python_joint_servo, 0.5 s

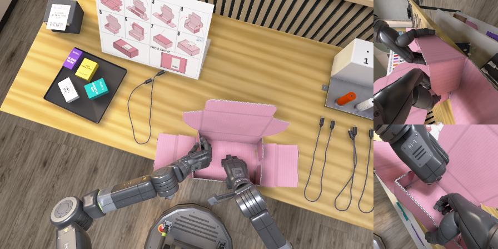R joints 34 12 -44 104 22 -87 27, 443 -6 880, -10 1 -99, 90 42 -9, 60, tips 14 6 124, 21 80 125, 4 82 124, -13 78 122, -28 80 109. L joints 35 40 -54 112 24 -48 -34, 509 118 904, 75 19 -64, -19 98 7, 0, tips 15 -39 123, 20 -52 126, 4 -51 124, -12 -49 121, -28 -49 109. Torso joints 343. Base. Camera 369 112 1823, 21 8 -97, 31 -95 -1
right.servo_j([0.586, 0.217, -0.773, 1.808, 0.391, -1.519, 0.466])
right.gripper.move(0.060)
right.move_thumb(0.014, 0.006, 0.124)
right.move_index(0.021, 0.080, 0.125)
right.move_middle(0.004, 0.082, 0.124)
right.move_ring(-0.013, 0.078, 0.122)
right.move_little(-0.028, 0.080, 0.109)
left.servo_j([0.611, 0.699, -0.939, 1.949, 0.419, -0.830, -0.600])
left.gripper.move(0.000)
left.move_thumb(0.015, -0.039, 0.123)
left.move_index(0.020, -0.052, 0.126)
left.move_middle(0.004, -0.051, 0.124)
left.move_ring(-0.012, -0.049, 0.121)
left.move_little(-0.028, -0.049, 0.109)
torso.move(0.343)
base.move(0.000, 0.000, 0.000)

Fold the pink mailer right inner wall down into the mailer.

right.servo_j([0.588, 0.214, -0.776, 1.785, 0.391, -1.523, 0.465])
right.gripper.move(0.059)
right.move_thumb(0.016, 0.009, 0.124)
right.move_index(0.021, 0.081, 0.125)
right.move_middle(0.004, 0.084, 0.125)
right.move_little(-0.027, 0.080, 0.109)
left.servo_j([0.430, 0.677, -0.877, 2.004, 0.083, -0.790, -0.487])
left.move_thumb(0.022, -0.064, 0.112)
left.move_index(0.019, -0.033, 0.117)
left.move_middle(0.004, -0.046, 0.122)
left.move_ring(-0.012, -0.046, 0.120)
